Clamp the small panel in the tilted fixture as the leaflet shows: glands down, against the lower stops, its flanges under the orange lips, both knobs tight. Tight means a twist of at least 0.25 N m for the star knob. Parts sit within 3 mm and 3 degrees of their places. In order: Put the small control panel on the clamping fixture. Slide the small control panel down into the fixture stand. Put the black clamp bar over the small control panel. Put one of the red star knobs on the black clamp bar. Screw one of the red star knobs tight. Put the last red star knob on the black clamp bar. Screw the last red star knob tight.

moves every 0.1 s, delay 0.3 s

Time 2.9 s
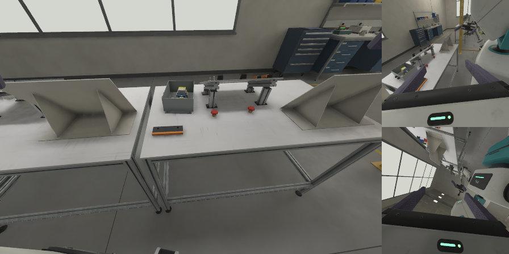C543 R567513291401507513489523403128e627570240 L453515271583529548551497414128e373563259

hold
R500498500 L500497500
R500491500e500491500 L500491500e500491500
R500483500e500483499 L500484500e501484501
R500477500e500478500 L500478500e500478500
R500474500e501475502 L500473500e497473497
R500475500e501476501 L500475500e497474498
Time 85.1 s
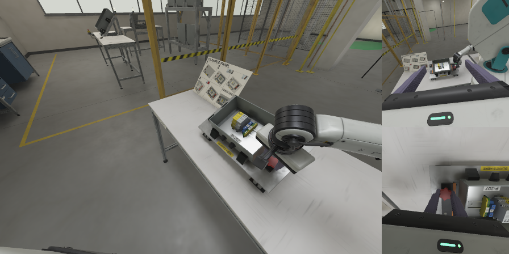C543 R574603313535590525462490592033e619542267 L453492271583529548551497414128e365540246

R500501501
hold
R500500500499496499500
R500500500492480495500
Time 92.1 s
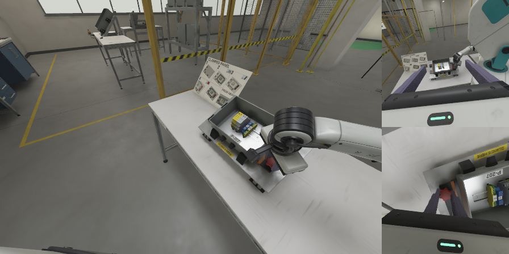C543 R574604313535590525481481596034e619543267 L453493271583529548551497414128e365540246

R500500499499496499500
R500500499492480495500
R500500500485462490500e501490500
R500500500482454487500
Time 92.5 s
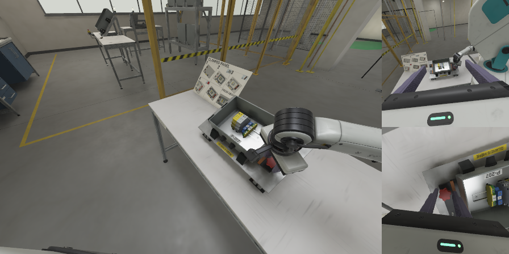C543 R574604314535590525480481596047e619543267 L453493271583529548551497414128e365540246

R500500500482452487500
R500500500481452487500
R500500500481452487500e500488500
R500500500482452487500
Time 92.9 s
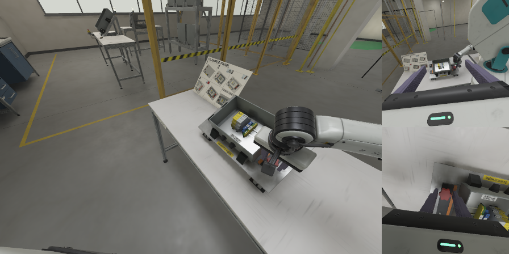C543 R574604314535590525430507571047e619540267 L453492271583529548551497414128e365540246

R500500500482452487500
R500500499481453487500
R500500500481453487500
R500500500481452487500e498490501
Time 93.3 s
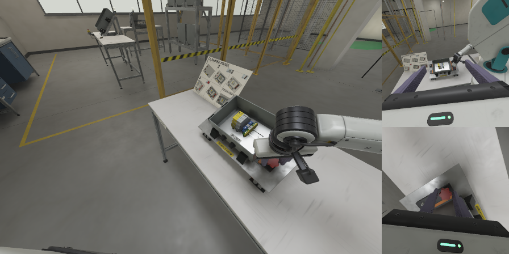C543 R574603314535590526407535502047e619535267 L453492271583529548551497414128e365539245

R500500500482452487500
R500500500482452487500
R500500500481452487500
R499500500481453487500e498489501
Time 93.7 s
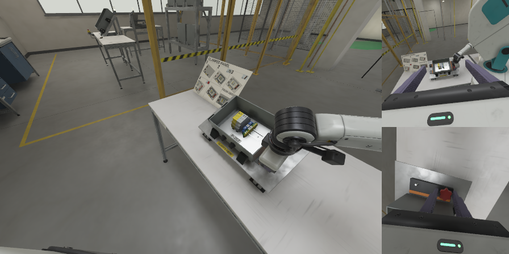C543 R574604314535590525440542432047e619532267 L453492271583529548551497414128e365540245

R500500500481453487500
R500499500481452487500
R500500500481452487500
R500501500482453487500
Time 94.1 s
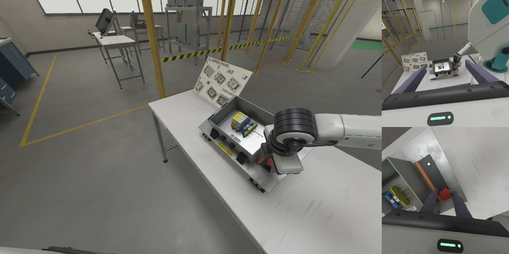C543 R574604313535590526511523403047e618528267 L453492271583529548551497414128e365540246

R500500500482453487500
R500499500481452487500e497490500
R500500500481452487500
R500500500482452487500
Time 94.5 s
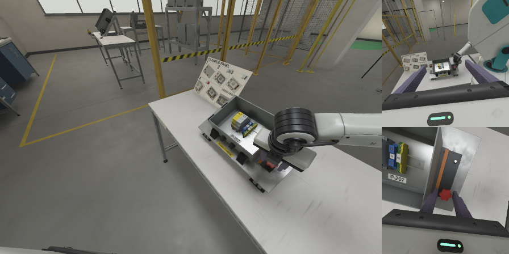C543 R574604314535590526574490434047e617525267 L453492271583529548551497414128e365540246

R500500500482452487500
R500500500481453486500
R500500500482456487460e495490502
R500500500489472492460
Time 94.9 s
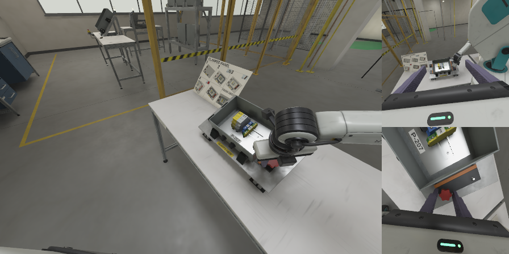C543 R574604314534590526593463505047e617521267 L453492271583529548551497414128e365540246

R500499500496490497460
R500500500499498500462
hold
hold
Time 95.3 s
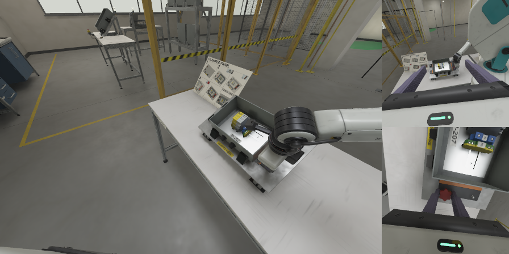C543 R574604314535590525570457557034e615518267 L453492271583529548551497414128e365540246

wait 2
R500500500508520506500
R500500500516541511500
R500500500519547513500
R500500500519547513500
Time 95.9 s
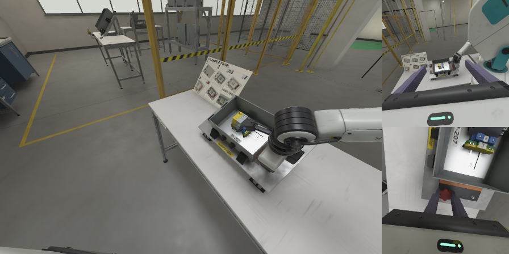C543 R574604314535590525572457554034e615518267 L453492271583529548551497414128e365540246

R500500500519548514500
R500500500519548514500e503504498
R500500500519547514500
R500500500520547514500
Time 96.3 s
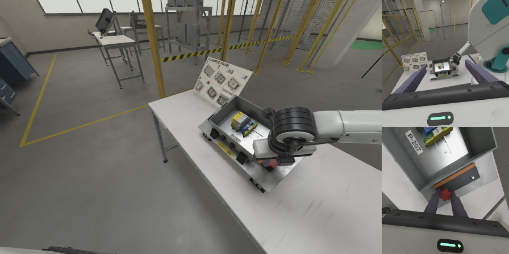C543 R574604313535590525593469481034e616522268 L453492271583529548551497414128e365540246

R500500500520548514500
R499500500520547514500
R499500501520547513500
R499500501520547513500
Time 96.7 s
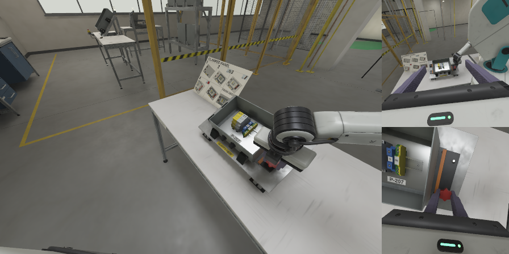C543 R574604313535590525558500418034e617524267 L453492271583529548551497414128e365540245

R500500501520547513500e503506498
R500500501520548513500
R500500501520548513500
R500500501520547513500
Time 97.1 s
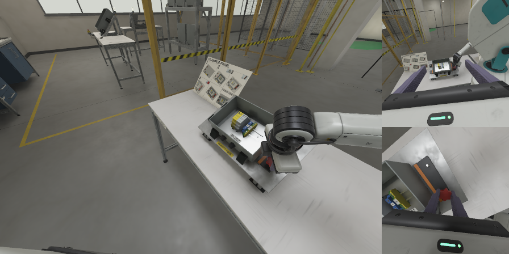C543 R574604313535590524487530406034e618529268 L453492271583529548551497414128e365540246

R500500501520547513500
R500500501520548513500e501506499
R500500501520548513500
R500500501520548512500
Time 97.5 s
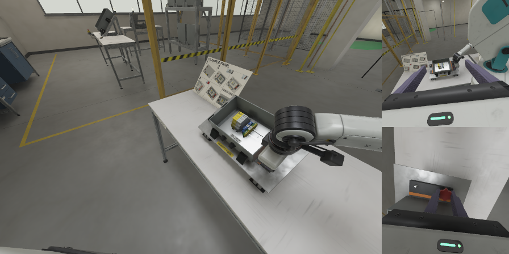C543 R574604313535591524424542451034e619532267 L453492271583529548551497414128e365540246

R500500501520548512500
R500500501520547512500
R500500501520547512500e500507500
R500500501520548513500
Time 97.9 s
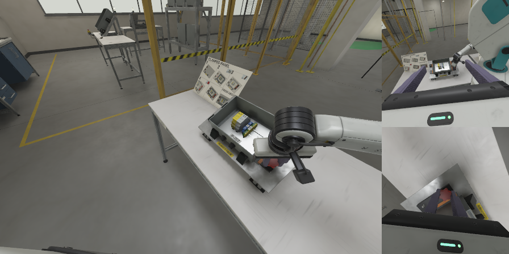C543 R574604313535591524408528527034e619536267 L453492271583529548551497414128e365540246

R500500501520548513500
R500500501519544512513
R500500501512527507500
R500500501505509502500
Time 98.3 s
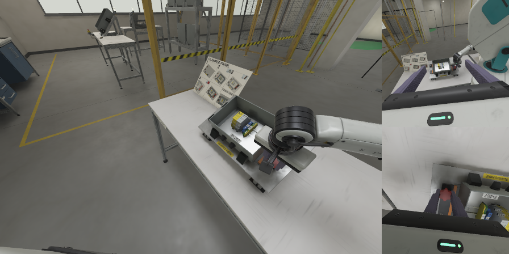C543 R574604313535591524449496586034e619540267 L453492271583529548551497414128e365540245

hold
hold
R500500499
R500500499499497499500
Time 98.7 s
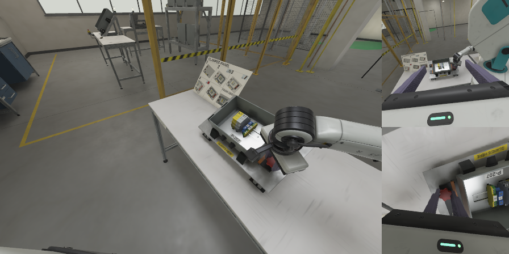C543 R574604314535590525481481596045e619543267 L453492271583529548551497414128e365540246

R501500500492480495500
R500500500485462490500e499489501
R500500500482454487500
R500500500482452487500
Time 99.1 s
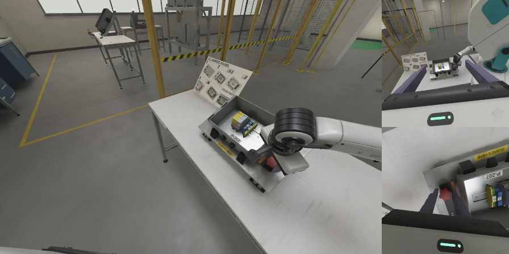C543 R574604314535590526479481596047e619543266 L453492271583529548551497414128e365540246

R500500500481452487500
R500500500481452487500
R500500500481452487500e500489500
R500500500482452487500
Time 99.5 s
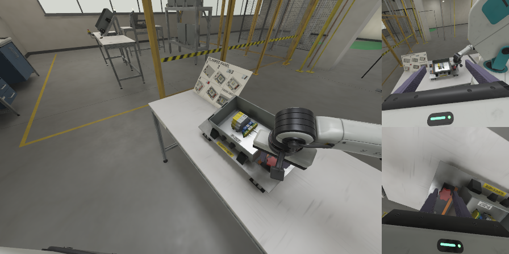C543 R574604314535590526419515557047e619539267 L453492271583529548551497414128e365540246

R500500500482453487500
R499500500481453487500
R500499500481452487500
R500500500481452487500e499489500
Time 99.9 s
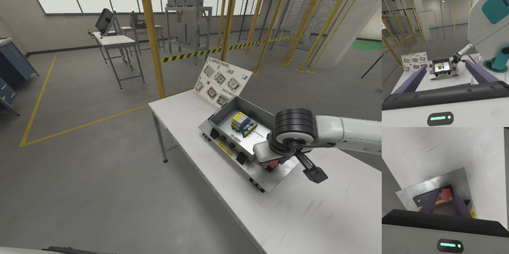C543 R574604314535590526410540483047e619535267 L453492271583529548551497414128e365540246

R500500500482452487500
R500500500482453487500
R500500499481453487500
R500500500481452487500
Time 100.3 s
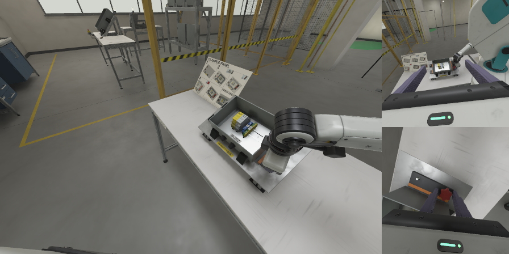C543 R574604314535590525448541425047e618531267 L453492271583529548551497414128e365540246

R500500500481452487500e498490500
R500500500481453487500
R500500500481453487500
R500500500482452487500
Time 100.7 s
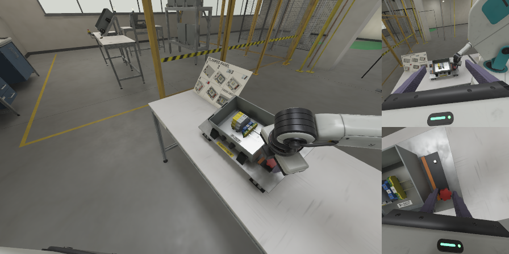C543 R574604313535590526529516406047e618528267 L453492271583529548551497414128e365540246

R500500500482452487500
R500499500481452487500e496490501
R500500500481453486500
R500500500482453487500
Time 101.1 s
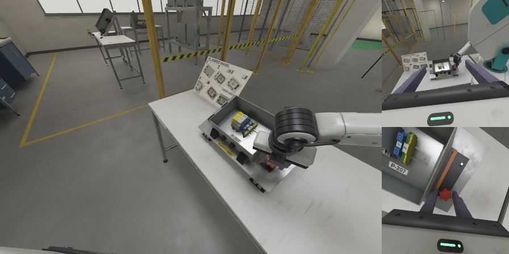C543 R574604314534590526584482449047e617524267 L453492271583529548551497414128e365540246

R500500500481452487500
R500500500482455488460
R500500500489472492460
R500500500496490497460
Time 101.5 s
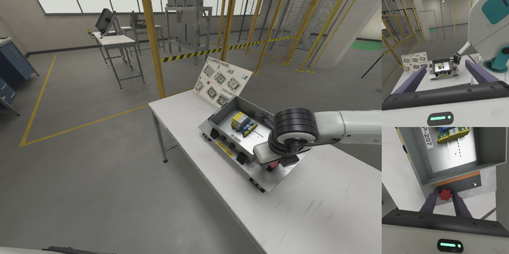C543 R574604313535590526588460524047e616521267 L453492271583529548551497414128e365540246

R500500500500498499460
hold
R500500500500500500500
hold
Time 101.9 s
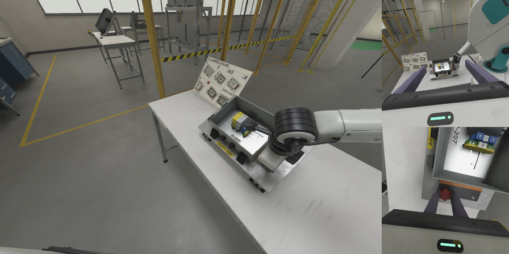C543 R574604314535590525570457557034e616519267 L453492271583529548551497414128e365540246

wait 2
R500500500508520506500e499500500
R500500500516541511500
R500500500519547513500
R500500500519547513500
R500500500519548514500
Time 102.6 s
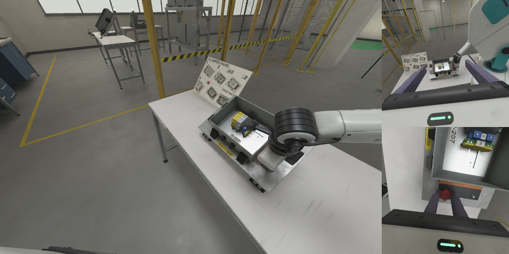C543 R574604314535590526577457547034e615519267 L453492271583529548551497414128e365540246

R500500500519548514500
R500500500519547514500e503505498
R500500500520547514500
R500500500520548514500
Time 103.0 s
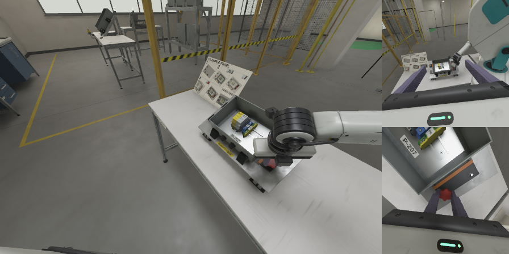C543 R574604314536590525592472471034e616523268 L453492271583529548551497414128e365540246

R500500501520547514500
R500500501520547514500
R500500501520547513500e503507498
R500500501520547513500
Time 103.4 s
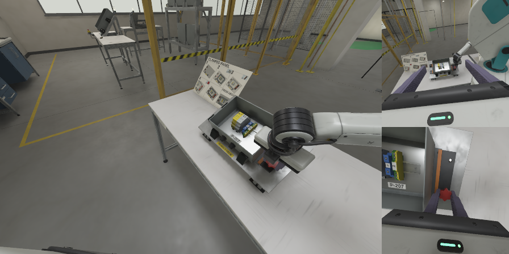C543 R574604313535590524550504413034e617526268 L453492271583529548551497414128e365540246

R500500501520548513500
R500500501520548513500
R500500501520547513500e501507499
R500500501520547513500
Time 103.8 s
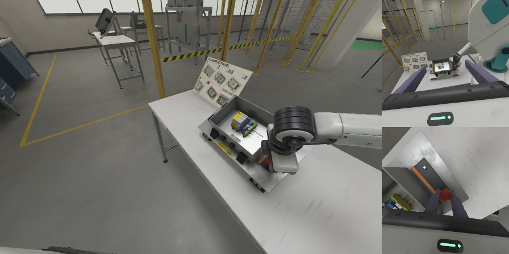C543 R574604314535591524478533408034e618529267 L453492271583529548551497414128e365540246

R500500501520548513500
R500500501520548513500
R500500501520547513500
R500500501520547512500e500506500
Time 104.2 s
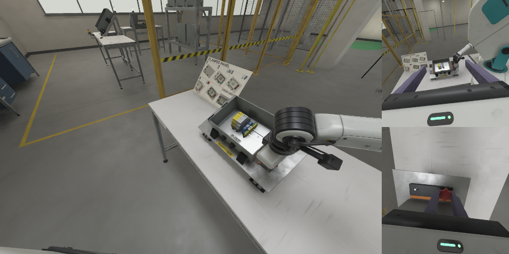C543 R574604313535591524419542460034e619533267 L453492271583529548551497414128e365540246

R500500501520548513500
R500500501520548513500
R500500501520547513500
R500500501520547513500
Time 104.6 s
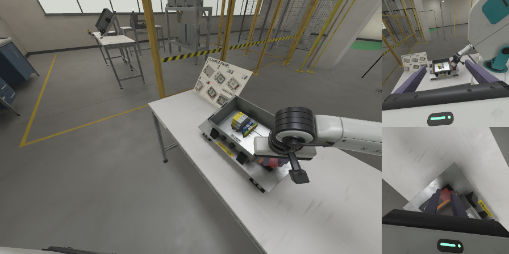C543 R574604313535591524410525536034e619537267 L453492271583529548551497414128e365540246

R500500501519544512513e500507499
R500500501512528507500
hold
hold
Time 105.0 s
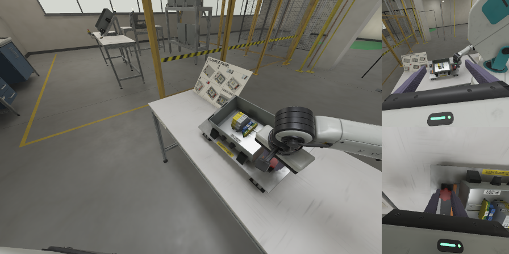C543 R574604313535591524457492590034e619542266 L453492271583529548551497414128e365540246

hold
hold
R500500499499496499500
R500500500492480495500
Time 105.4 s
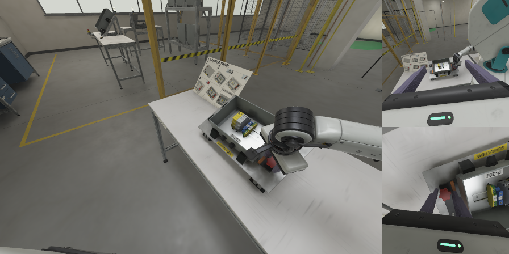C543 R574604314535590525481481596047e619542267 L453492271583529548551497414128e365540246

R500500500485462490500
R500500500482454487500
R500500500482452487500
R500500500482452487500e499488500
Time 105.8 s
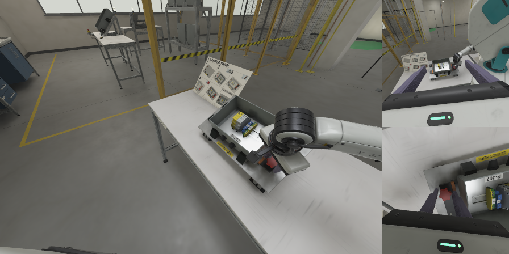C543 R574604314535590525468486594047e619542266 L453492271583529548551497414128e365540246

R500500500482452487500
R500500500481453487500
R500500500481453487500
R500500500481452487500
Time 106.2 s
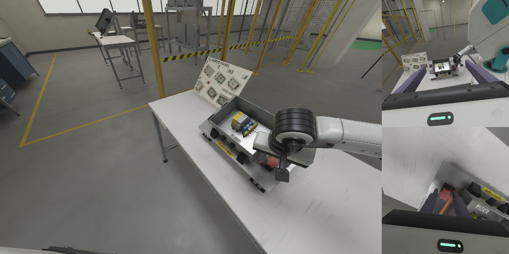C543 R574604314535590526415519549047e619538267 L453492271583529548551497414128e365540246

R500500499481452487500e499489500
R500500500482452487500
R500499500482452487500
R500500500481453487500
